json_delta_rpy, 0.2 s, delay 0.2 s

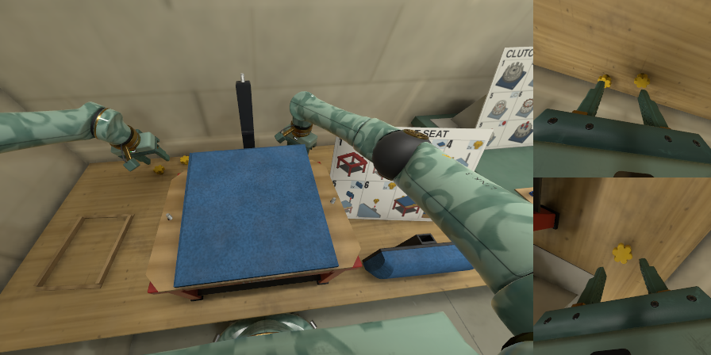R 652 -174 75, 0 -1 -100, 77 63 0, 56. L 652 321 121, 34 -8 -94, -4 99 -10, 56. Base. Camera 175 -8 567, 62 -7 -78, -11 -99 0

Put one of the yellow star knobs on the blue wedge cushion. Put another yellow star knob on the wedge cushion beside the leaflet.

{"left": {"position": {"x": 11.6, "y": 16.0, "z": -15.4}, "rotation": {"roll": 2.1, "pitch": -1.6, "yaw": -4.3}}}
